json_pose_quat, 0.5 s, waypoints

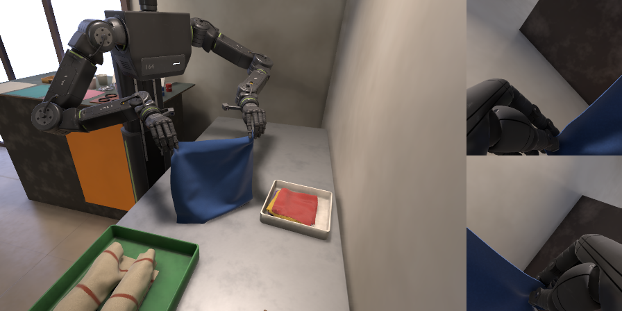R 479 -211 1051, 65 -7 -76, 74 -20 64, 0, tips 14 36 104, 19 44 106, 4 39 105, -11 38 102, -23 40 92. L 587 1 1058, 51 -38 -77, -61 46 -64, 0, tips 12 -36 105, 18 -43 106, 2 -39 106, -11 -38 102, -23 -39 92. Base. Camera 1059 -568 1383, -61 63 -48, 71 70 3
{"right": {"position": [0.479, -0.211, 1.051], "rotation": [0.243, 0.733, 0.585, 0.246], "gripper": 0.000, "thumb": [0.014, 0.036, 0.104], "index": [0.019, 0.044, 0.106], "middle": [0.004, 0.039, 0.105], "ring": [-0.011, 0.038, 0.102], "little": [-0.023, 0.040, 0.092]}, "left": {"position": [0.587, 0.001, 1.058], "rotation": [0.153, -0.419, 0.841, -0.305], "gripper": 0.000, "thumb": [0.012, -0.036, 0.105], "index": [0.018, -0.043, 0.106], "middle": [0.002, -0.039, 0.106], "ring": [-0.011, -0.038, 0.102], "little": [-0.023, -0.039, 0.092]}, "base": [0.000, 0.000, 0.000]}

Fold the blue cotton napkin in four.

{"right": {"position": [0.422, -0.182, 1.021], "rotation": [0.243, 0.734, 0.585, 0.246], "thumb": [0.016, 0.060, 0.093], "index": [0.016, 0.028, 0.099], "middle": [0.004, 0.032, 0.101], "ring": [-0.011, 0.039, 0.102]}, "left": {"position": [0.531, 0.030, 1.027], "rotation": [0.152, -0.419, 0.842, -0.305], "thumb": [0.015, -0.064, 0.093], "index": [0.016, -0.026, 0.098], "middle": [0.004, -0.032, 0.102], "little": [-0.023, -0.040, 0.092]}}
